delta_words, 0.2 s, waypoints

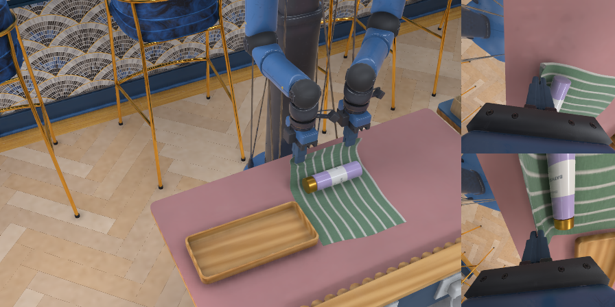R 178 1124 1126, 0 100 -1, 40 -1 -92, 2. L 328 1124 1192, 0 100 -1, 40 -1 -92, 2. Base. Camera 1201, -1 70 71, 100 1 0

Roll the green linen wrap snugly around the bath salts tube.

R right 11 up 12 near 26 tipaway 0 close 2 L right 11 up 12 near 24 tipaway 0 close 2 B500500500
